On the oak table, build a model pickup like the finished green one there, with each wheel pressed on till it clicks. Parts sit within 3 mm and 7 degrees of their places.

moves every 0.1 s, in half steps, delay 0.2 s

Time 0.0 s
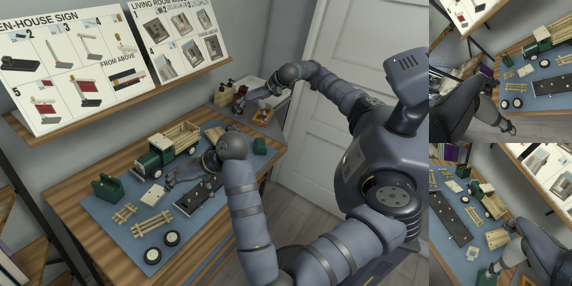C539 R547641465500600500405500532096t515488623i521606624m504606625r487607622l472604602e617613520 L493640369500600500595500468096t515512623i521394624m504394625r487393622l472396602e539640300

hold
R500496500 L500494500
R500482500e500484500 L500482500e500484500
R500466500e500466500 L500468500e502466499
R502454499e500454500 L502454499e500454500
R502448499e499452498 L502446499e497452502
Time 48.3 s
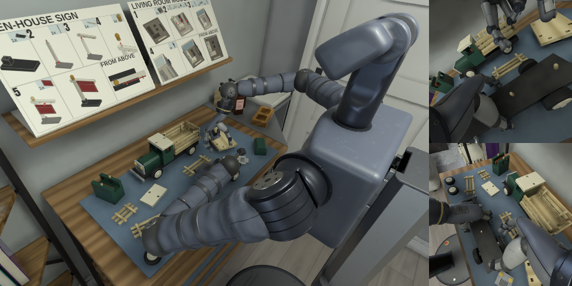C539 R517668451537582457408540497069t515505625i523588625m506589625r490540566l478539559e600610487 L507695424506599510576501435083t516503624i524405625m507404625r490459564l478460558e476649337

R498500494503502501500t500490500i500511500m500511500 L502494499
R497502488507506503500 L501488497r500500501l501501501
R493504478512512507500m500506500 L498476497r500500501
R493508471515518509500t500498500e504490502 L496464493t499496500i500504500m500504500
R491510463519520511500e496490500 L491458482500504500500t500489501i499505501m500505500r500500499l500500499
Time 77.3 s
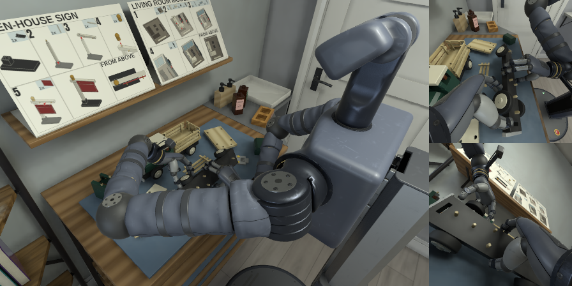C539 R507686425436553555460415535065t515506624i523587625m505587625r490543555l478542551e575649458 L484677411543583465461482410071t515497624i524411625m506410625r490459561l478460555e458618330

Lr500500502
Lr500501503l500500502
Lr500500502
Lr500501501l501500502
L498498501
L496492505
L491484508l500500501
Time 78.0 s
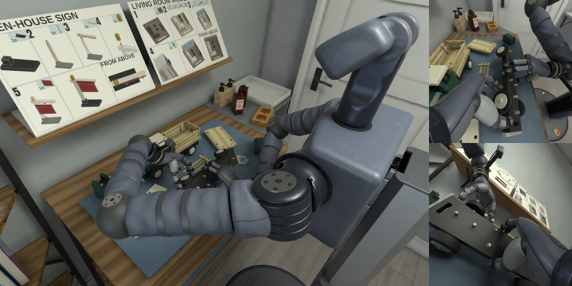C539 R507686425436553555459415535065t515506624i523587625m505587625r490543555l478542551e575649458 L484676411543583465461482410069t515495624i524411626m506411626r490460566l478461558e458618330

L488476510
R500498500 L486470511e497482509
R498496501499500498500e511508502 L486470511e496480512
R499492503495500496500e518508505 L488478510
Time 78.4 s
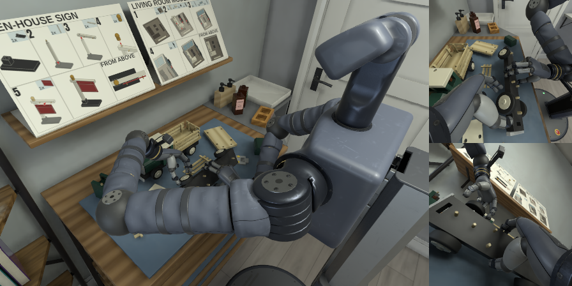C539 R507686425436553555459415535065t515506624i523587625m505587625r490543555l478542551e575649458 L482672413543583465461482409069t515495624i524411626m506411626r490460566l479461560e458617331

R499488503492500491500t504551486m501476494e520504509 L493486507
R497486502487500487500e524504511 L498490504
R498488501484500482500e528506510
R500492500481500479500e532510508 L502500499
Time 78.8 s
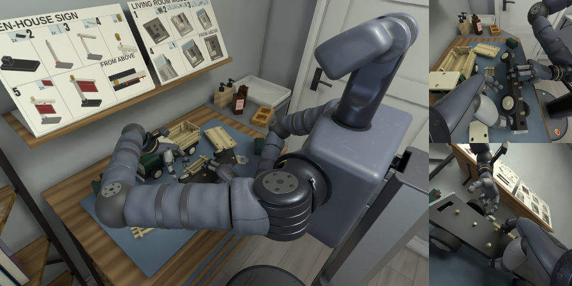C539 R506685425439559552455419538065t516506624i523586625m506586625r490543555l478542551e578650459 L480668415543583465461482410069t515495624i524411626m506411626r490460566l478461560e458613333

R500496500480500477500e529510505
R498498501479500478500
R498500501479500478500
R498502501480500477500
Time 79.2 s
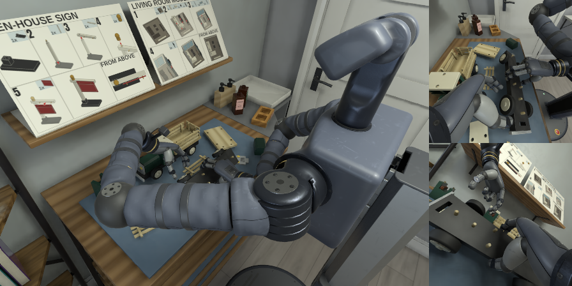C539 R507685425450576543443435549065t516506624i523586625m507586625r490543555l478542551e584652461 L480668415543583465461482410069t515495624i524411626m506411626r490460566l478461560e458613333

R498502501480500477500
R498502501480500477500
R500504500480500477500
R498506501480500477500e497488509
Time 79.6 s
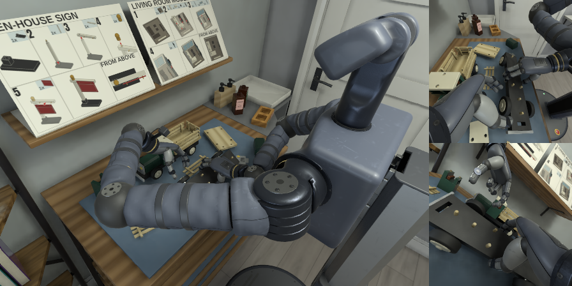C539 R506687425467590528432457559065t516506624i523586625m507586625r490543555l478542551e586651463 L480668415543583465461482410069t515495624i524411626m506411626r490460566l478461560e458613333

R498506501480500477500
R497508502480500477500
R498510501480500477500
R498512501480500480500
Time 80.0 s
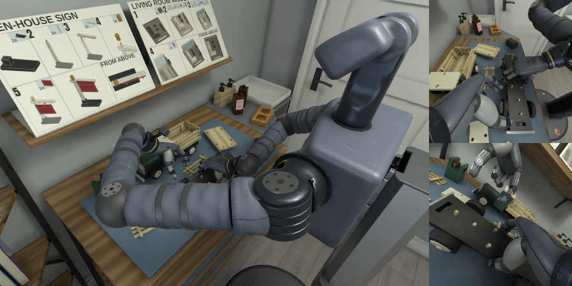C539 R507689425482597516426476563065t516506624i523586625m507586625r490543555l478542551e585649465 L480668415543583465461482410069t515495624i524411626m506411626r490460566l478461560e458613333

R498514501481500481500e496492505
R500514500487500484500
R501510502493500490500
R500506500
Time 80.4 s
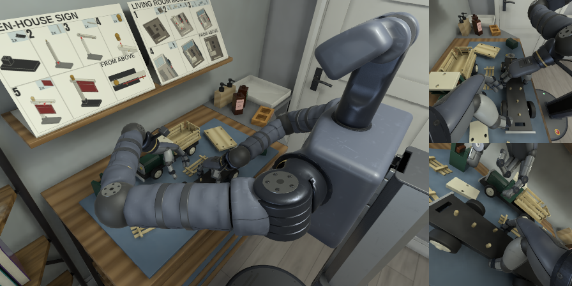C539 R507693425497600501424497565065t516506624i523586625m507586625r490543555l478542551e585648465 L480668415543583465461482410069t515495624i524411626m506411626r490460566l478461560e458613333

R500502500
hold
hold
hold
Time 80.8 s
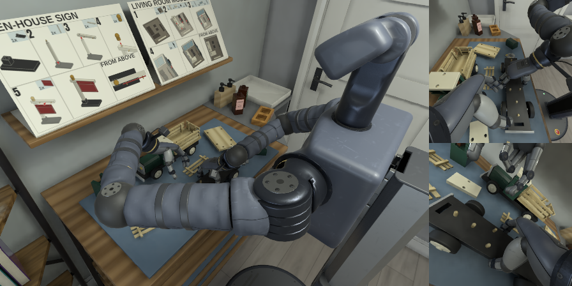C539 R507694425500600500424500565065t516506624i523586625m507586625r490543555l478542551e584648465 L480668415543583465461482410069t515495624i524411626m506411626r490460566l478461560e458613333

hold
hold
R501498497
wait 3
R500502500t501527497i499486499m499487498
Rt501500500i500499500m500499500
Rt500499500i500502500m500501500
Rt500498500i500503500m500503500
Rt500498500i500504500m500504500
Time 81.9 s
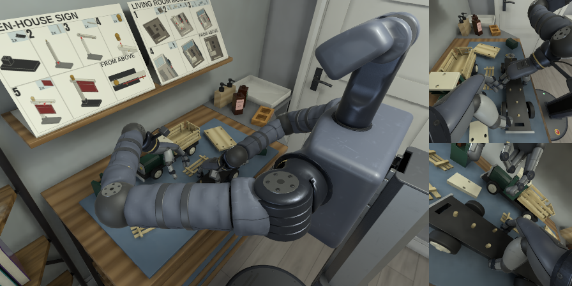C539 R507694424500600500424500565068t515504624i524587625m507587625r490543555l478542551e584648465 L480668415543583465461482410069t515495624i524411626m506411626r490460566l478461560e458613333

R502500499t500492499i500507500m500508500r500499502l500499501
Rt500491499i500510500m500510500r500498506l501497503
Rt500494500i500505500m500506500r500499504l501498505
Rt500500501i500501500m499500500r500497504
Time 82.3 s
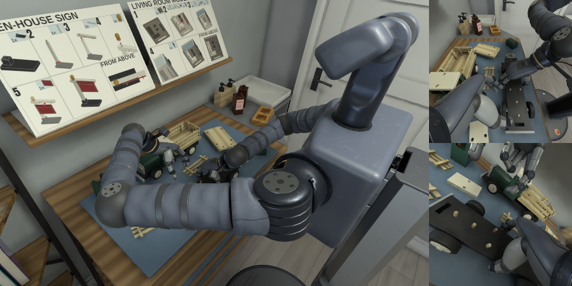C539 R507694424500600500424500565080t515499624i524593625m507594625r490542556l478541551e584648465 L480668415543583465461482410069t515495624i524411626m506411626r490460566l478461560e458613333

Ri500498500r500499505l500500502
Rm500498500l500501503
Rt500502500
Rt500501500r500500502l500500503
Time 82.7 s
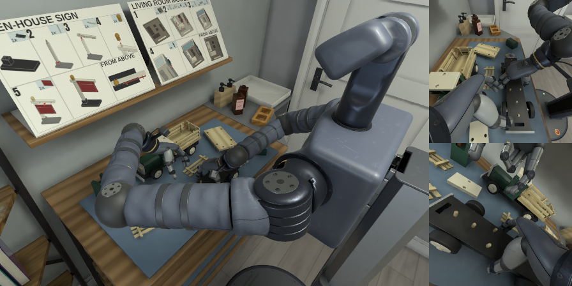C539 R507694424500600500424500565085t515496624i524596625m506596625r490540563l479539556e584648465 L480668415543583465461482410069t515495624i524411626m506411626r490460566l478461560e458613333

hold
Rr500500501
R500496500
R500492500
R500480500
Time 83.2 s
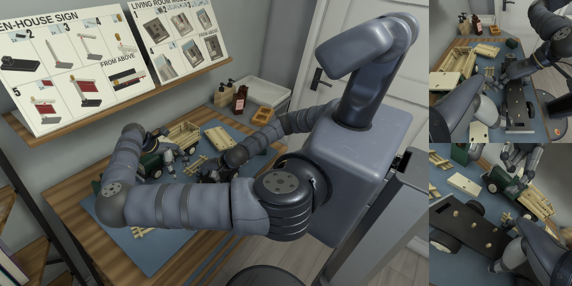C539 R507694424500600500424500565083t515498625i524596625m507596625r490540566l478539559e584648465 L480668415543583465461482410069t515495624i524411626m506411626r490460566l478461560e458613333

R501466502
R502458511499494498500t500492499i500508500m500509500
R504458524499488498500t500490499i500510499m500511500
R508464542500482500500e530462543
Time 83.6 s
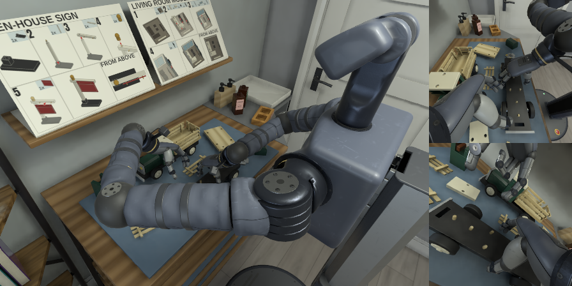C539 R507689425500600499424500565084t515498624i524596625m507596625r490540566l478539559e584647465 L480668415543583465461482410069t515495624i524411626m506411626r490460566l478461560e458613333

R511474562500472500500e554452553
R513482575500466500500e568450554
R514488581500464500500
R514492581500464500500
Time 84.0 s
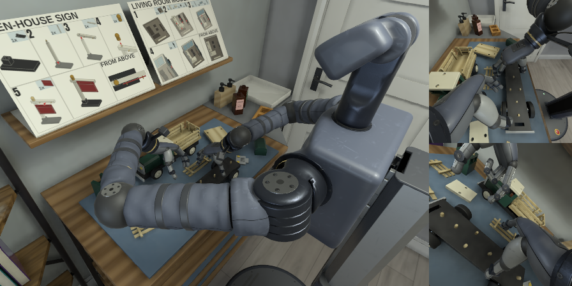C539 R508682435501600500414501551096t515488623i524606624m507606625r490540566l478539559e590639474 L480668415544583465461482410069t515495624i524411626m506411626r490460566l478461560e458613333

R514494581500464500500
R515498583498464501500
R514498584498464501500
R515500583500464500500
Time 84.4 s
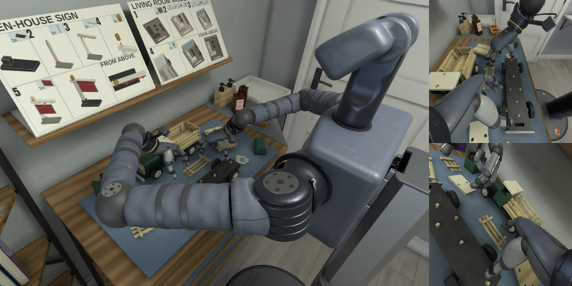C539 R512681453501600500403501526096t515488623i524606624m507607625r490540566l478539559e606629483 L480668415543583465461482410069t515495624i524411626m506411626r490460566l478461560e458613333

R514504581500462500500
R514506581500462500500
R514508581501464502500
R514510581501464502500
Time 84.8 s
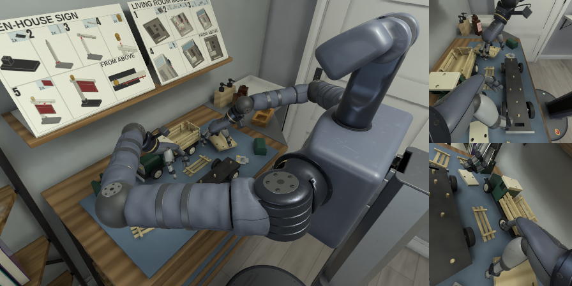C539 R515681471501600499400501498096t515488623i524606624m507607625r490540566l478539559e616621486 L480668415543583465461482410069t515495624i524411626m506411626r490460566l478461560e458613333

R514514581500462500500
R512514578500464500500
R511516569500466500500e475508497
R510514556501472502500
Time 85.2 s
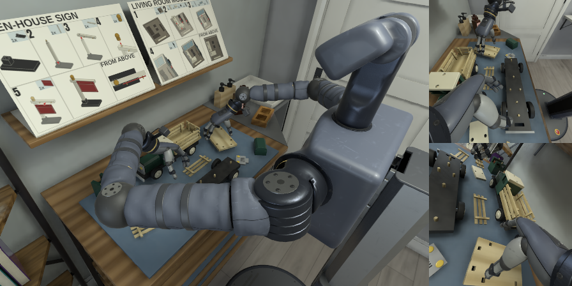C539 R518684489501600500404501472096t515488623i524606624m507607625r490540566l478539559e617619486 L480668415543583465461482410069t515495624i524411626m506411626r490460566l478461560e458613333

R506508539501480502500
R504506521502488499500
hold
hold
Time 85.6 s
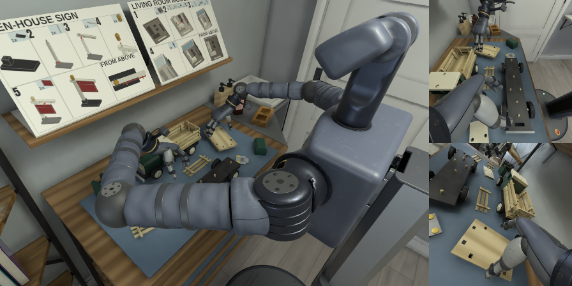C539 R519686500500600500411500455096t515488623i524606624m507607625r490540566l478539559e611621486 L480668415543583465461482410069t515495624i524411626m506411626r490460566l478461560e458613333

hold
hold
R502506499
R502512499
R502522499
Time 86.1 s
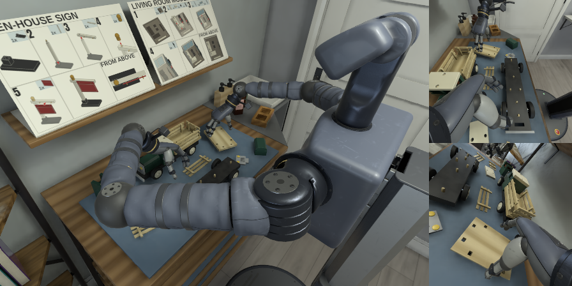C539 R519686501500600500411501454096t515488623i524606624m507607625r490540566l478539559e610621486 L480668415543583465461482410069t515495624i524411626m506411626r490460566l478461560e458613333

R501528497
R501532497
R502530499
R501520502
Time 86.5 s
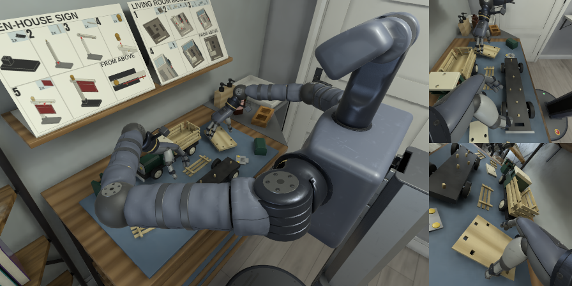C539 R520691500500600500411500454096t515488623i524606624m507607625r490540566l478539559e610623485 L480668415543583465461482410069t515495624i524411626m506411626r490460566l478461560e458613333

R500512500
hold
hold
Rt500505501m500496500
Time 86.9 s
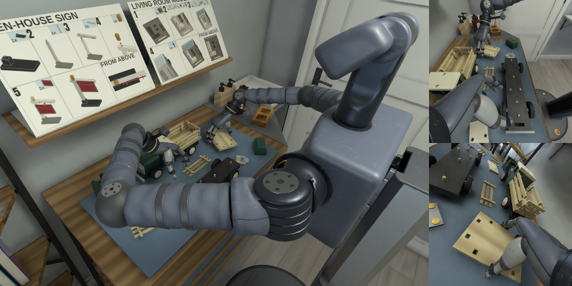C539 R520695500500600500411500454096t515488623i524606624m507607625r490540566l478539559e609626484 L480668415543583465461482410069t515495624i524411626m506411626r490460566l478461560e458613333

Rm500495500
hold
Rt500504501m499500500
Rt500518504i500492503m500493501r500500499
Rt501533503i499485504m500486501r500500497l501500498
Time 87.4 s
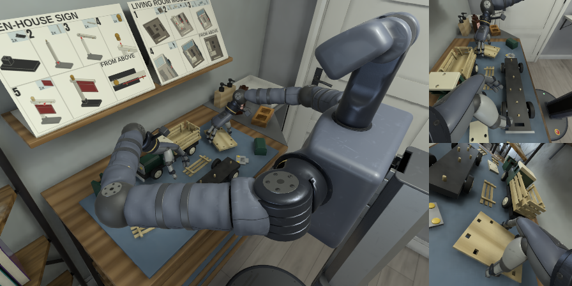C539 R520695500500600500411501454096t515490623i524607624m506604625r490540566l478539559e609626484 L480668415543583465461482410069t515495624i524411626m506411626r490460566l478461560e458613333

Rt502544501i499479505m500479500
Ri499479505m500478500r500500497l501501497
Ri499478505r500500497
Rr500500497l500500498
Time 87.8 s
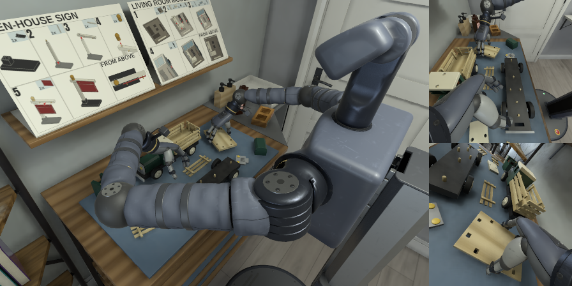C539 R520695500500600500411501454096t515494624i524606624m506604625r490540563l479540557e609626484 L480668415543583465461482410069t515495624i524411626m506411626r490460566l478461560e458613333

Rr500500497l500500498
hold
R500498500r500501497l500501498
R500494500
R500480500
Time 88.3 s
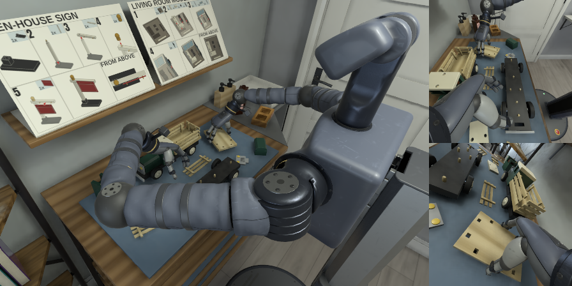C539 R520695500501600500411501454096t515493624i524606624m507603625r490540560l479540554e609626484 L480668415543583465461482410069t515495624i524411626m506411626r490460566l478461560e458613333

R500464500499498503500t501542500r499501498l500501498
R501454497499494503500
R502448496500488500500e505472508
R500448493500482500500r500502499
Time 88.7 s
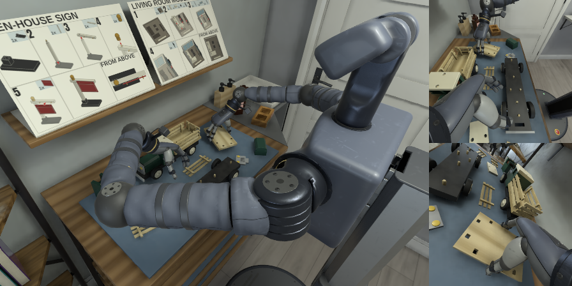C539 R520691500500600500411500454096t515493624i524605624m507603625r490541558l478541553e610624485 L480668415543583465461482410069t515495624i524411626m506411626r490460566l478461560e458613333

R499452491500476500500
R500456488500474500500
R499456487500472500500
R501458483499472498500
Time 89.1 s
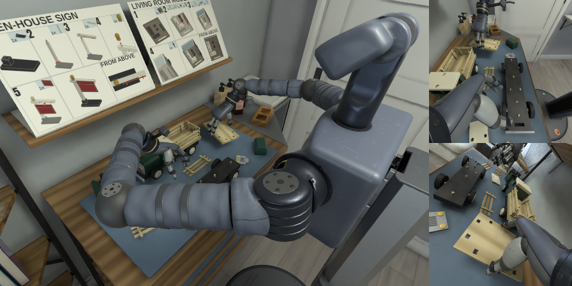C539 R520681499500600500418500443096t515493624i524605624m507603625r490543556l478542551e610619486 L480668415543583465461482410069t515495624i524411626m506411626r490460566l478461560e458613333

R500458481500472500500
R500460478500472500500
R499460477500472500500
R501462476499472498500
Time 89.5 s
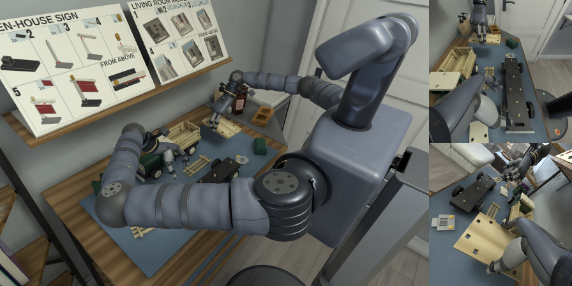C539 R520672496499600500432500427096t515493624i524605624m507603625r490543556l478542551e606617487 L480668415543583465461482410069t515495624i524411626m506411626r490460566l478461560e458613333

R501464473499472498500
R499468469500472500500e482482502
R500470467500472500500
R502472466500472500500
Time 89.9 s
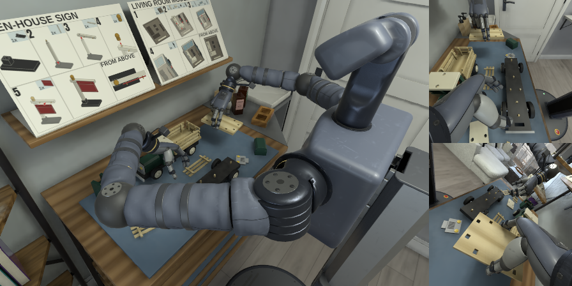C539 R520664490500600500449500414096t515493624i524605624m507603625r490543556l478542551e603614487 L480668415543583465461482410069t515495624i524411626m506411626r490460566l478461560e458613333

R501474464500472500500
R499476462500472500500t503541500i498479504
R500480460499472498500
R501484457499472498500
